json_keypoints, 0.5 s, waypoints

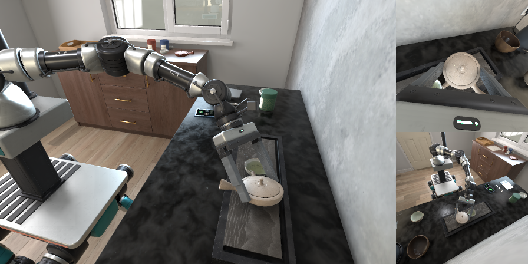R 821 -21 91, 53 -51 -68, -57 -80 15, 112. Camera 768 -432 525, -22 80 -56, 97 26 -1
{"arm": {"points": [756.6, 39.9, 172.0, 858.5, 32.1, 80.8, 782.7, -74.4, 101.0]}}

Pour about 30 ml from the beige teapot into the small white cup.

{"arm": {"points": [770.6, 38.2, 173.0, 870.1, 25.3, 83.3, 800.0, -72.8, 102.7]}}
